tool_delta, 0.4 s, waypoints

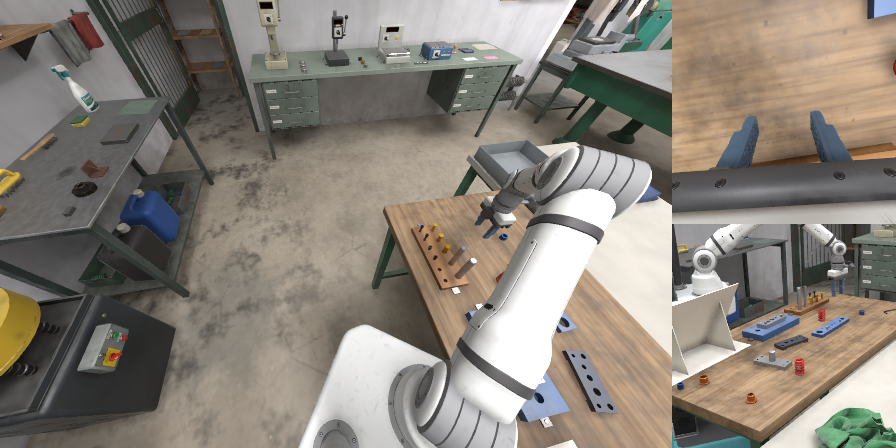R 552 674 507, -1 100 -1, 9 -1 -100, 52. Base. Camera 766, 0 79 62, 100 0 0

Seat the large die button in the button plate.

R617494519500501500500
